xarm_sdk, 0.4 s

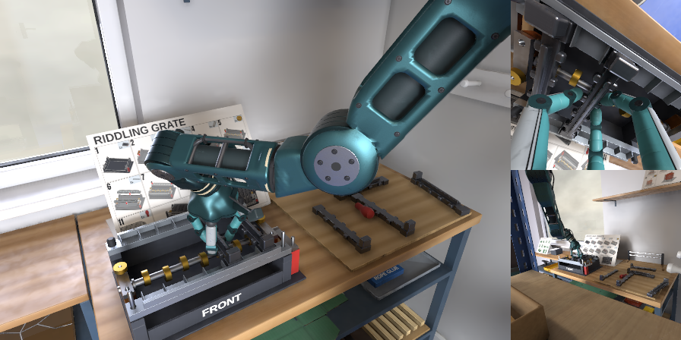R 364 311 104, 16 4 -99, -34 94 -2, 26, tips 0 -32 153, 14 8 149, -14 8 150. Base. Camera -205 324 562, 87 -15 -46, -18 -98 -1
arm.set_servo_cartesian([364.2, 311.0, 104.3, -179.0, 9.3, -160.0])
arm.set_gripper_position(149)
arm.move_thumb(0.0, -32.0, 152.7)
arm.move_index(13.7, 7.9, 149.2)
arm.move_middle(-13.9, 8.0, 149.6)
base.move(0.0, 0.0, 0.0)

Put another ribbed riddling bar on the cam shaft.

arm.set_servo_cartesian([364.2, 310.9, 104.2, -178.9, 9.5, -160.0])
arm.set_gripper_position(201)
arm.move_thumb(0.0, -35.2, 152.5)
arm.move_index(18.6, 10.4, 149.2)
arm.move_middle(-18.1, 10.7, 149.6)
